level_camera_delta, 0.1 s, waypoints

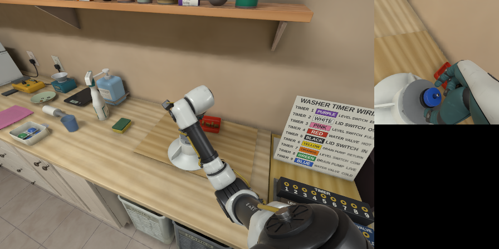R 18 464 535, 1 100 0, -7 0 100, 29, tips 15 17 124, 15 77 126, 6 43 74, -10 40 66, -22 40 58. Base. Head -35 40. Camera 1537, 0 65 76, 100 0 0

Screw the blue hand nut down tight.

R500499500500473500501t499499500i500500500m500500500r500500500l500500500 B500500500 E502501
